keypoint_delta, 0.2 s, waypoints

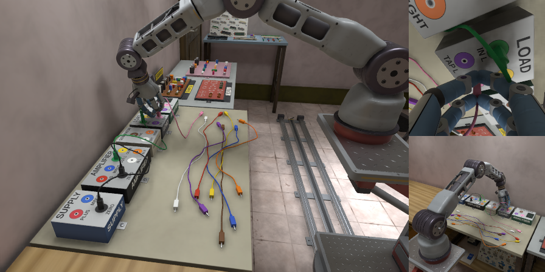R -183 424 935, 18 92 35, -89 0 45, 0, tips 18 -2 146, 18 7 148, -18 7 148, -18 -7 148. Base. Camera 514, 1 49 87, 100 -2 0

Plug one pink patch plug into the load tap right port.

R502515504500500498500500498t500533474i500452458m500451458r500549457 B500500500
